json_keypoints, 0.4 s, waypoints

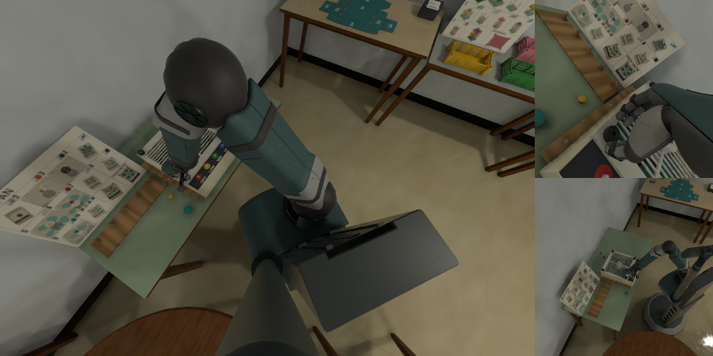R 378 378 889, 2 -4 -100, 61 79 -2, 36, tips 15 21 125, 24 72 125, 6 72 125. Base. Camera -8 152 1573, 34 -13 -93, -37 -93 0
{"arm": {"points": [374.8, 382.7, 1008.9, 360.5, 355.4, 889.6, 395.2, 399.8, 888.6], "thumb": [15.2, 21.0, 124.6], "index": [23.9, 72.3, 125.2], "middle": [6.5, 72.4, 125.5]}, "base": [0.0, 0.0, 0.000]}

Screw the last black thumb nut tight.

{"arm": {"points": [340.7, 413.7, 1011.9, 378.6, 350.2, 912.2, 381.1, 411.0, 894.6], "thumb": [15.2, 17.7, 124.6], "index": [23.9, 75.9, 125.2], "middle": [6.5, 75.6, 125.5]}}
